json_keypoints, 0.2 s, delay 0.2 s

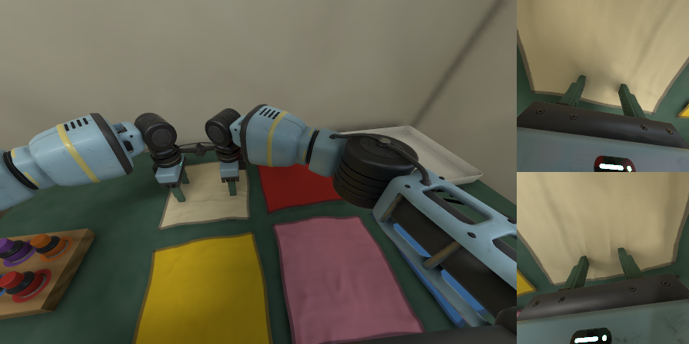R 592 41 13, 0 1 -100, 100 2 0, 54. L 587 197 13, 0 0 -100, -100 -4 0, 61. Base. Head -5 45. Camera 217 -7 440, 70 -6 -71, -9 -100 0
{"right": {"points": [592.2, 39.8, 133.4, 555.3, 40.5, 13.4, 629.4, 41.9, 13.5]}, "left": {"points": [586.5, 196.5, 133.4, 546.2, 195.1, 13.4, 626.9, 198.1, 13.4]}, "base": [0.0, 0.0, 0.000], "head": [-0.089, 0.785]}

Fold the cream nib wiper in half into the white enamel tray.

{"right": {"points": [592.6, 39.7, 131.8, 555.8, 40.3, 11.7, 629.6, 41.7, 11.9]}, "left": {"points": [586.4, 196.5, 131.4, 549.2, 195.3, 11.3, 624.0, 197.8, 11.4]}, "base": [0.0, 0.1, 0.000]}
